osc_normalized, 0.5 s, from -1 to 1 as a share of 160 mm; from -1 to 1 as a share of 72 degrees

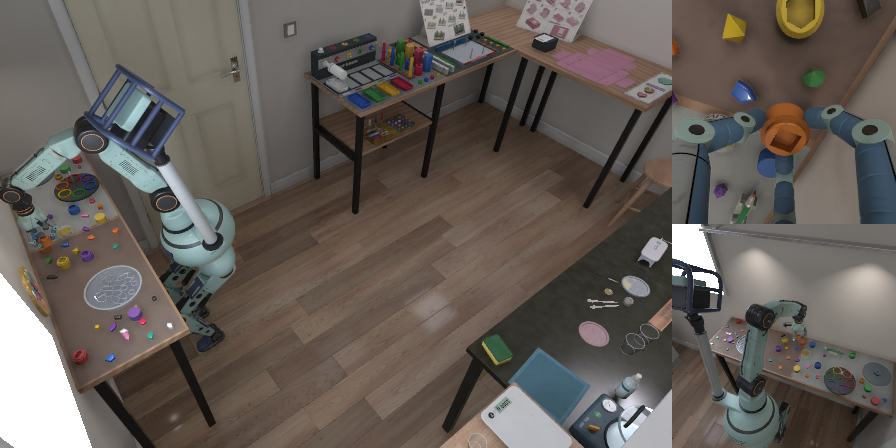R 424 -100 80, 1 1 -100, 99 -14 0, 39, tips 0 -26 146, 24 14 146, -24 14 146. Base. Camera 248 1534 1411, -42 -56 -71, -80 60 1

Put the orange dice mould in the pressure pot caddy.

[-0.097, -0.787, -0.002, 0.001, 0.004, 0.007, 0.66, 0.000, 0.000, 0.000, 0.000, 0.000, 0.000, 0.000, 0.000, 0.000, 0.000, 0.000, 0.000]
